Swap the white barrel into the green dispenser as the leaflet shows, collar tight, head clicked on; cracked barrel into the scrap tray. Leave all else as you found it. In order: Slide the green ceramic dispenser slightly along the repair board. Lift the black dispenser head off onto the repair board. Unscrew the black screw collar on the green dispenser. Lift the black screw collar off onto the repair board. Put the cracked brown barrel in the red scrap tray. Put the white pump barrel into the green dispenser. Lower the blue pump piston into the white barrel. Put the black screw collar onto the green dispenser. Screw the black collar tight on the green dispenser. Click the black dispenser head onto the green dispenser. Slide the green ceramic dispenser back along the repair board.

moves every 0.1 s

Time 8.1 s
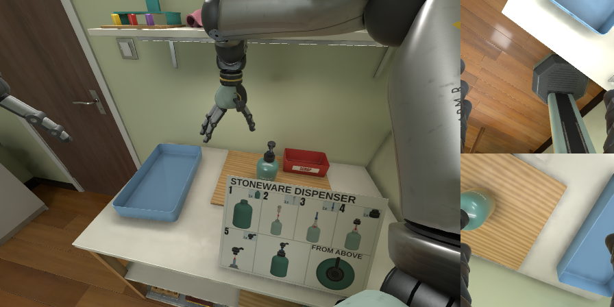C538 R501572370500600500406500466126t500425645i523591638m500574647r477591638e554496314 L397549320500600500594500534126t500576645i523426647m500426647r477426647e408485244 E480538

Ri500513491r500513491
Ri500508494r500508494
Ri500506495r500506495
Ri500503497r500503497
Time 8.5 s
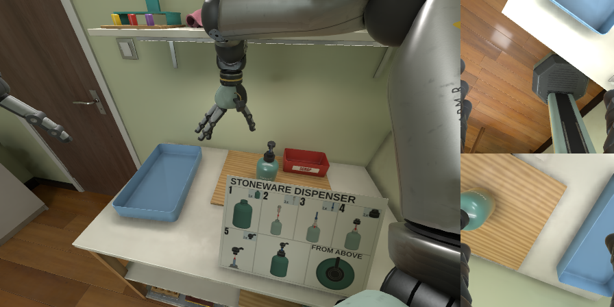C538 R501572370499600500406500466126t500424645i523602630m500574647r477602630e554496314 L397549320500600500594500534126t500576645i523426647m500426647r477426647e408485244 E480538

R501500499500501500500t500503500m500497500 L505503502500498499500t500497500i500503500m500503500r500503500
R503501499500503500500t500507500m500494500 L514509508499495496500t500493500i500507500m500507500r500507500e504504513
R506502499500506500500t500509500m500491500 L524516515497491493500t500490500i500510500m500510500r500510500e507506519
R509503500500509500500t500511500m500490500 L533521521496488491500t500492500i500502500m500502500r500502500e504509523
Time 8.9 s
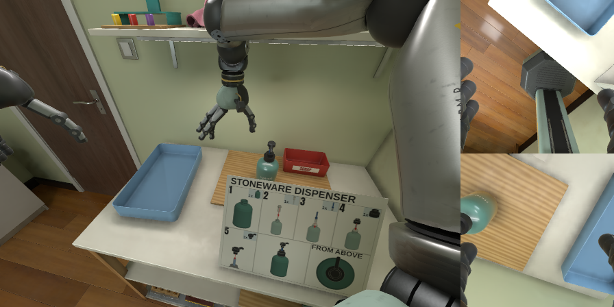C538 R503572370500600500404500472116t500432645i523602629m500566647r477602629e555497315 L405554325507600498590494543116t500568645i523434647m500434647r477434647e410486248 E480538

R510504500500510500500t500510500m500489500 L538524524496487489500t500489502i500505501m500505501r500505501e496516526
R510504499500511500500t500508500m500489500e505500500 L538525524496486488500t500502500i500501500m500501500r500501500
R510504499500512500500t500506499m500489499e505499498 L537526524496485489500t500501500i500504500m500504500r500504500
R509503499500512500500t500506499m500489499e506501500 L536525523497486489500t500500498i500503499m500503499r500503499
